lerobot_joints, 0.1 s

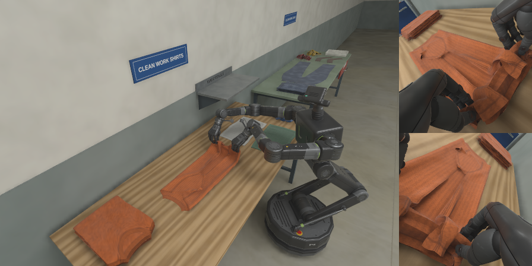R joints 91 35 -71 62 94 -66 -28, 669 -195 79, 0 1 -100, 63 77 0, 4, tips 14 32 125, 21 51 126, 4 51 125, -13 48 122, -27 50 110. L joints 99 1 -89 88 51 -95 114, 541 -94 80, 9 -18 -98, -90 -43 -1, 4, tips 16 -32 125, 22 -51 126, 4 -51 126, -12 -48 122, -28 -48 109. Torso joints 191. Base. Camera 803 1211 1045, -1 -85 -53, -100 4 -5
{"right_j1.pos": 90.9, "right_j2.pos": 34.6, "right_j3.pos": -71.2, "right_j4.pos": 61.6, "right_j5.pos": 94.3, "right_j6.pos": -65.9, "right_j7.pos": -28.2, "right_grip.pos": 5, "right_thumb_x.pos": 14.5, "right_thumb_y.pos": 31.7, "right_thumb_z.pos": 124.9, "right_index_x.pos": 20.9, "right_index_y.pos": 50.9, "right_index_z.pos": 125.8, "right_middle_x.pos": 3.6, "right_middle_y.pos": 51.4, "right_middle_z.pos": 125.4, "right_ring_x.pos": -13.1, "right_ring_y.pos": 48.1, "right_ring_z.pos": 121.5, "right_little_x.pos": -27.2, "right_little_y.pos": 49.5, "right_little_z.pos": 109.6, "left_j1.pos": 98.8, "left_j2.pos": 1.4, "left_j3.pos": -89.0, "left_j4.pos": 88.0, "left_j5.pos": 51.2, "left_j6.pos": -95.2, "left_j7.pos": 114.1, "left_grip.pos": 4, "left_thumb_x.pos": 15.7, "left_thumb_y.pos": -32.0, "left_thumb_z.pos": 125.2, "left_index_x.pos": 21.5, "left_index_y.pos": -51.1, "left_index_z.pos": 125.7, "left_middle_x.pos": 3.8, "left_middle_y.pos": -51.1, "left_middle_z.pos": 125.7, "left_ring_x.pos": -12.4, "left_ring_y.pos": -47.7, "left_ring_z.pos": 121.7, "left_little_x.pos": -28.0, "left_little_y.pos": -48.4, "left_little_z.pos": 108.8, "t1.pos": 190.9, "forward.pos": 0.0, "left.pos": 0.0, "turn_left.pos": 0.0}

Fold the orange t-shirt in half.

{"right_j1.pos": 91.1, "right_j2.pos": 34.3, "right_j3.pos": -71.2, "right_j4.pos": 61.2, "right_j5.pos": 94.2, "right_j6.pos": -66.1, "right_j7.pos": -28.1, "right_grip.pos": 0, "right_thumb_x.pos": 15.9, "right_thumb_y.pos": 45.4, "right_thumb_z.pos": 121.1, "right_index_x.pos": 20.4, "right_index_y.pos": 43.4, "right_index_z.pos": 123.4, "right_middle_x.pos": 4.0, "right_middle_y.pos": 48.5, "right_middle_z.pos": 124.7, "right_ring_x.pos": -12.8, "right_ring_y.pos": 47.9, "right_ring_z.pos": 121.2, "right_little_x.pos": -27.2, "right_little_y.pos": 49.5, "right_little_z.pos": 109.6, "left_j1.pos": 99.0, "left_j2.pos": 1.6, "left_j3.pos": -88.8, "left_j4.pos": 88.0, "left_j5.pos": 51.3, "left_j6.pos": -95.3, "left_j7.pos": 113.8, "left_grip.pos": 0, "left_thumb_x.pos": 15.7, "left_thumb_y.pos": -45.9, "left_thumb_z.pos": 121.3, "left_index_x.pos": 20.5, "left_index_y.pos": -43.6, "left_index_z.pos": 122.7, "left_middle_x.pos": 3.8, "left_middle_y.pos": -46.9, "left_middle_z.pos": 123.8, "left_ring_x.pos": -12.2, "left_ring_y.pos": -47.7, "left_ring_z.pos": 121.4, "left_little_x.pos": -27.9, "left_little_y.pos": -48.4, "left_little_z.pos": 108.8, "t1.pos": 191.0, "forward.pos": 0.1, "left.pos": 0.0, "turn_left.pos": 0.0}
